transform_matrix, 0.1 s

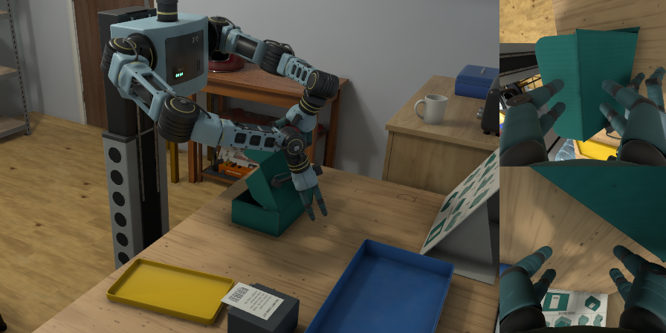R 594 -46 83, 26 31 -91, -57 82 12, 80, tips 18 -48 131, 19 48 131, -19 48 131, -19 -48 131. L 475 -6 228, -45 4 -89, 89 -7 -46, 50, tips 19 33 131, 19 -33 131, -19 -33 131, -19 33 131. Base. Camera 1059 -1290 798, -44 80 -42, 87 49 3
right matrix: -0.781 -0.566 0.263 0.594 -0.487 0.816 0.312 -0.046 -0.391 0.116 -0.913 0.083; gripper: 0.080; thumb: 0.018 -0.048 0.131; index: 0.019 0.048 0.131; middle: -0.019 0.048 0.131; ring: -0.019 -0.048 0.131
left matrix: 0.079 0.888 -0.454 0.475 0.997 -0.069 0.039 -0.006 0.003 -0.455 -0.890 0.228; gripper: 0.050; thumb: 0.019 0.033 0.131; index: 0.019 -0.033 0.131; middle: -0.019 -0.033 0.131; ring: -0.019 0.033 0.131
base: 0.000 0.000 0.000

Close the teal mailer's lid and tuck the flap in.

right matrix: -0.757 -0.606 0.246 0.583 -0.524 0.787 0.325 -0.035 -0.391 0.117 -0.913 0.082; gripper: 0.081
left matrix: 0.040 0.885 -0.465 0.459 0.999 -0.035 0.019 -0.002 0.000 -0.465 -0.885 0.218; ring: -0.019 0.034 0.131
